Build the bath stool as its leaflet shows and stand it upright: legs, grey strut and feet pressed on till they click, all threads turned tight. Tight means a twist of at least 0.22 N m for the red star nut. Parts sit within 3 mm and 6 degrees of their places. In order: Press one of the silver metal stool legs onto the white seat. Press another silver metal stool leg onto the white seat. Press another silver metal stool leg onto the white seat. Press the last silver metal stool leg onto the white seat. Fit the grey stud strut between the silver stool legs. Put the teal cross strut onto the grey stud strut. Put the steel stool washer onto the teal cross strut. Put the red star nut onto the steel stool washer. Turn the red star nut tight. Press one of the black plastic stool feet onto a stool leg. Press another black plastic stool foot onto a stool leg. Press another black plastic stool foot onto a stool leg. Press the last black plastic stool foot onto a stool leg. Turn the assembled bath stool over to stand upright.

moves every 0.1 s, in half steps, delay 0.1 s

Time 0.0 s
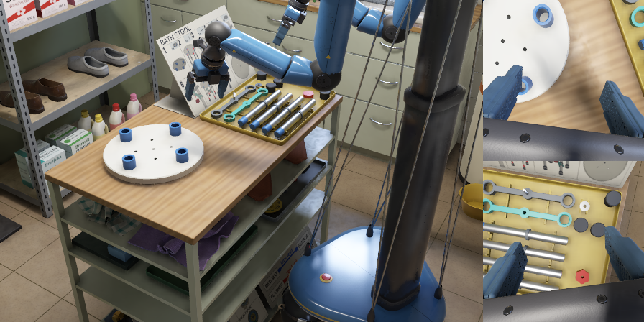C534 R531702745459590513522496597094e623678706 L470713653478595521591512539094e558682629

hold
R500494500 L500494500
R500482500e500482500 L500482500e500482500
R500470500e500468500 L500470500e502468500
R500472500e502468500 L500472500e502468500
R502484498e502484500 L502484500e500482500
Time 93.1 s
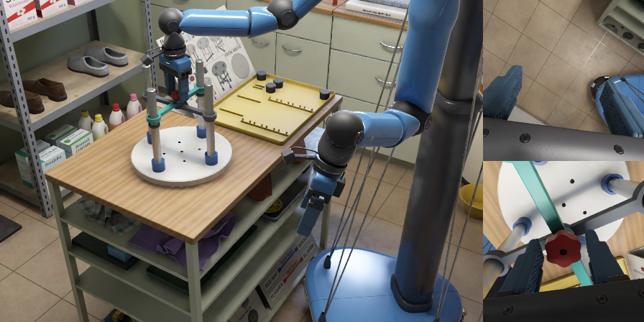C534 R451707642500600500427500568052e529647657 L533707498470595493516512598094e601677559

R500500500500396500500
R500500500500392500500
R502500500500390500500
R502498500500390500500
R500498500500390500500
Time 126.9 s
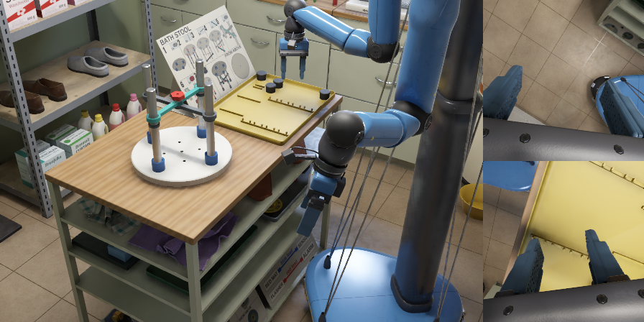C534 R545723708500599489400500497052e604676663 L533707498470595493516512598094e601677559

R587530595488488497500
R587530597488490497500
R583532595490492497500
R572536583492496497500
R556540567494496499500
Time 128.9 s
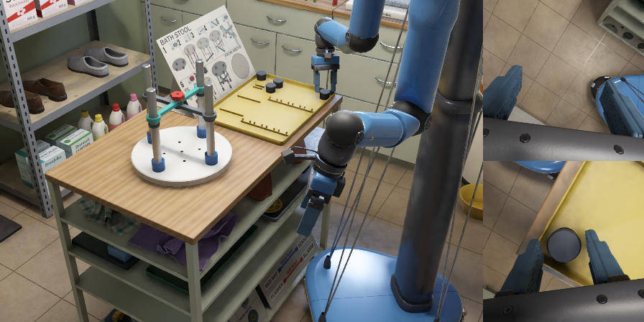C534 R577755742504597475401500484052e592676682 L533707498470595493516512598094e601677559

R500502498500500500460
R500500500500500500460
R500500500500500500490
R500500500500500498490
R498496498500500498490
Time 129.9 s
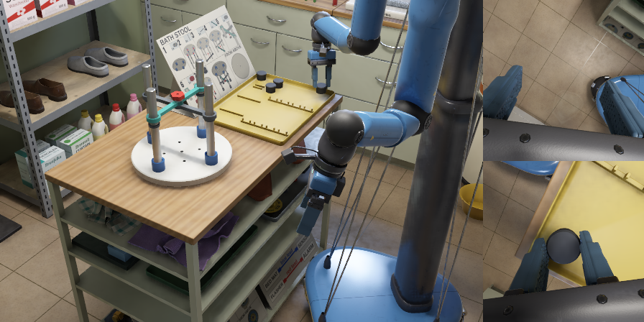C534 R571746738504597477401502490039e593677676 L533707498470595493516512598094e601677559

R396438443506526499500
R390440442506528503500
R390442444505528505500
R388444446503528504500
R386442446503528504500
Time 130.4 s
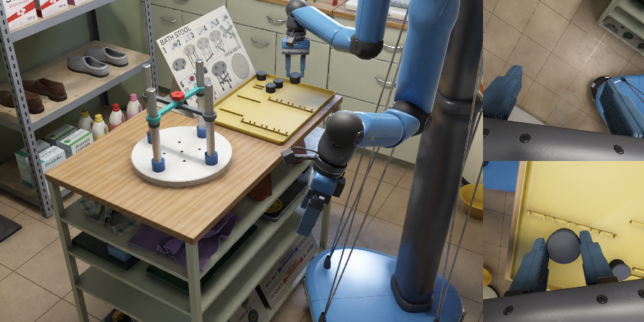C534 R543729723500599484401503514039e594677671 L533707498470595493516512598094e601677559

R386442446503528506500
R386442444501526508500
R384442443499526508500
R384442445499524508500
R386442444499522508500
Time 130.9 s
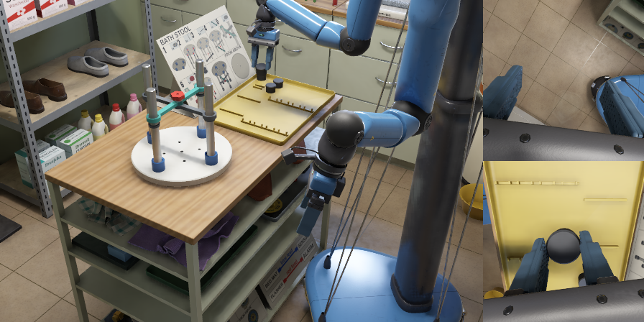C534 R512713708492599488408497539039e584676677 L533707498470595493516512598094e601677559

R388442442497522506500
R388442440497522506500
R389442438495520505500
R389442436495518505500
R389444436495516505500
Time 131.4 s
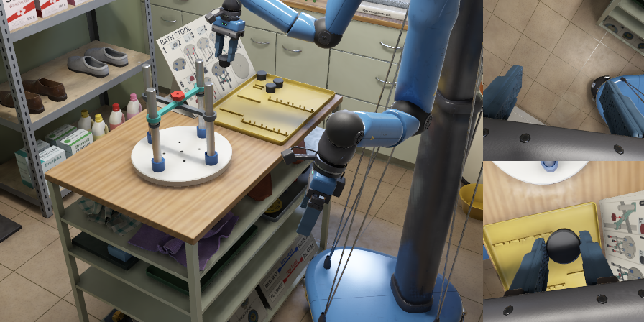C534 R482698692485598489418494557039e562670679 L533707498470595493516512598094e601677559

R389446434493514505500
R391448432494512503500
R392450430494512503500
R392454428492510501500
R396462429492508501500
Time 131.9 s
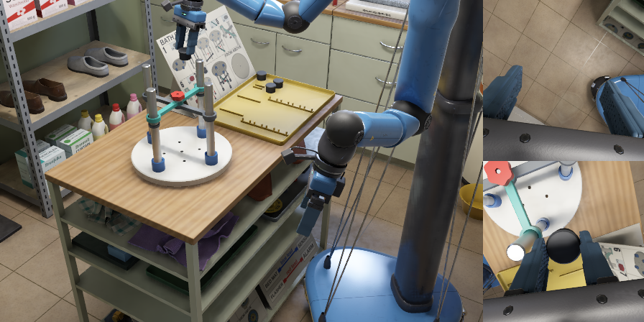C534 R451684674481597487426495568039e537656675 L533707498470595493516512598094e601677559

R401470433494506501500
R420488446494504499500
R442502461496504500500
R470506480
hold
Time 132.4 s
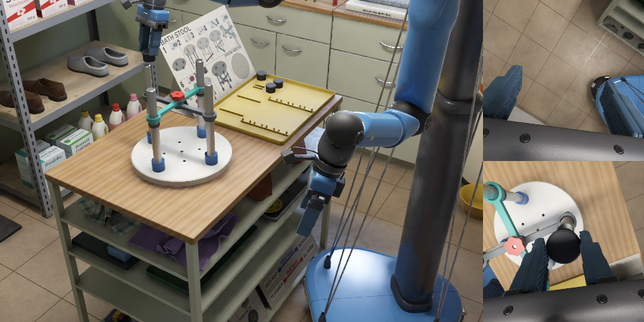C534 R428679658482597482430500572039e518634669 L533707498470595493516512598094e601677559

hold
hold
hold
hold
R498504500498500500500
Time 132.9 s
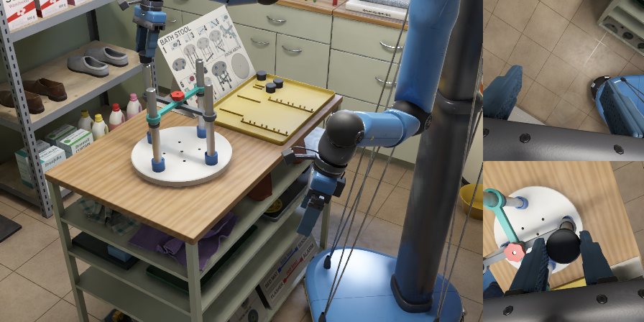C534 R427679657481597482430500572039e517633669 L533707498470595493516512598094e601677559

R498510500
R498512502
R500514502
R500518500
R500522500
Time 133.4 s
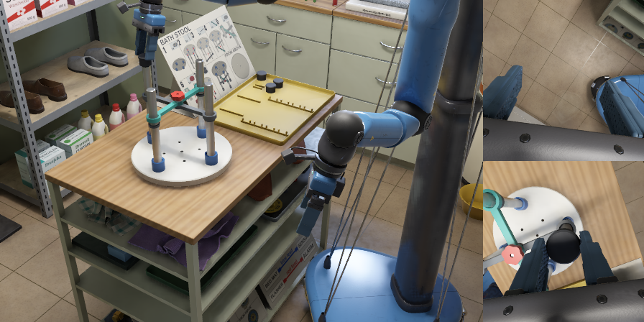C534 R426682657481596481430500572039e517633669 L533707498470595493516512598094e601677559

R500524500
R500528500
R500526500
R502526500
R502532502
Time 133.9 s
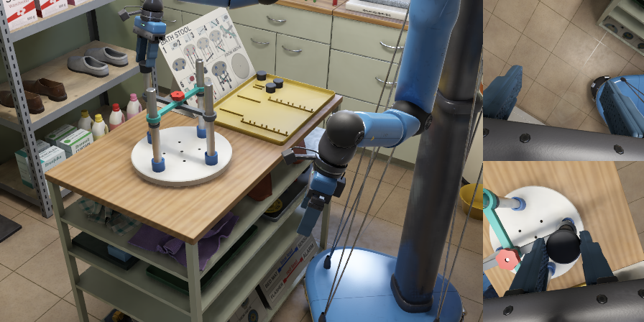C534 R426687657481596481430500572039e517633669 L534707498470595493516512598094e601677559

R500534502
R500536502
hold
hold
R502516502
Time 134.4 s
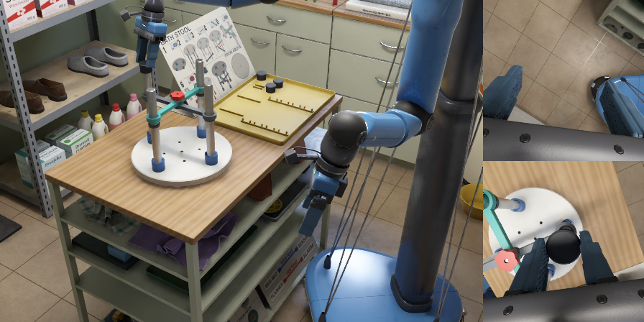C534 R426687657479596481430499572039e517633670 L534707498470595493516512598094e601677559

R502500502502500496513
R500496502
hold
R504496500500500498500
R506490501
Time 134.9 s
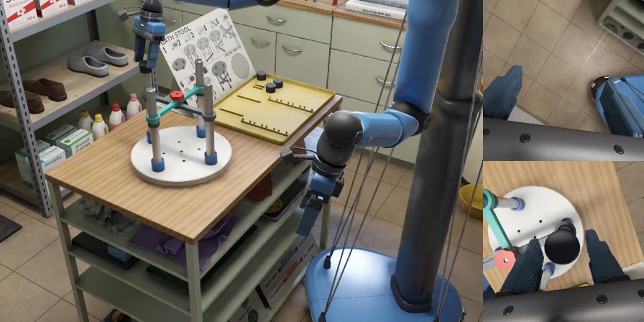C534 R426687657481596482430500572052e518634669 L533707498470595493516512598094e601677559

R509470505500502500500
R514454514502504502500
R528462532507506507500
R544480550511510509500
R564508568512514514500
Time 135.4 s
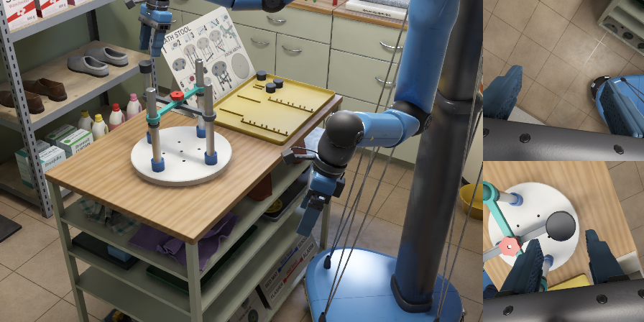C534 R431679662477596486433495574052e521639670 L533707498470595493516512598094e601677559

R578530584516518516500
R588544589516520516500
R589548592514518516500
R588552591512516514500
R588552591511516511500
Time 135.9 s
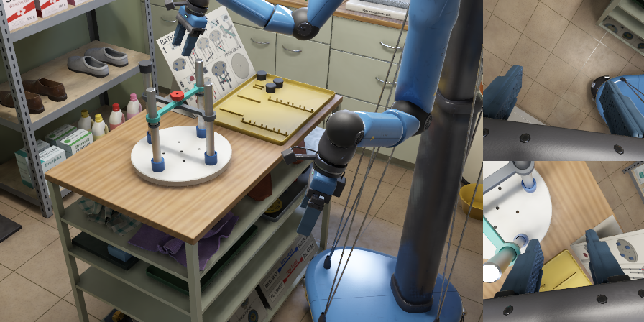C534 R453688685462592503448476582052e546663675 L533707498470595493516512598094e601677559

R588552591509516509500
R588550589507514507500
R588550589505512507500
R588550587503510506500
R588550585500508504500
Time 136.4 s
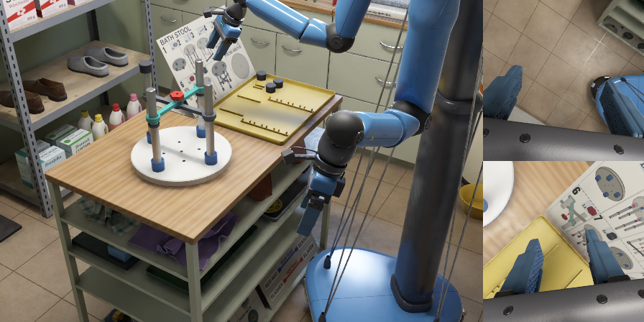C534 R477702710455588514461467586052e574674677 L533707498470595493516512598094e601677559

R588550585498508504500
R588550585498508504500
R588552585494506501500
R586552583490504503500
R586552583488502503500
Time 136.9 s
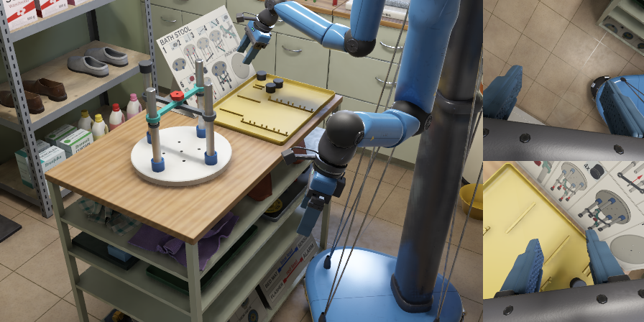C534 R502716734453587513468470590052e589677675 L533707498470595493516512598094e601677559

R588552583486502502500
R586552583482502502500
R587550581477500503500
R583550579475498503500
R572552569475498503500
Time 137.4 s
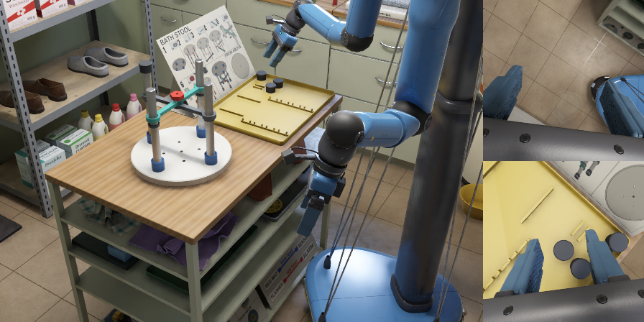C534 R526731756450586497469485594052e589676683 L533707498470595494516512598094e601677559

R558554555478498501500
R536556537484498500500
R516554520492498501500
R505534505
R502510500500500498500
